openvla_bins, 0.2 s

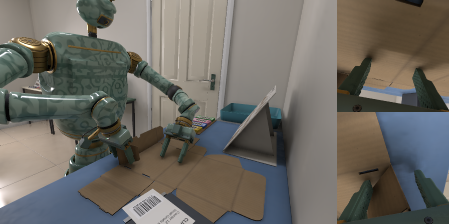R -161 160 589, 17 84 52, -84 -15 52, 66. L 11 166 616, -36 86 -37, 85 14 -51, 66. Base. Camera 328, 2 -97 -24

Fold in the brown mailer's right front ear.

129 128 130 128 128 128 154 128 128 128 128 128 128 154 128 128 128
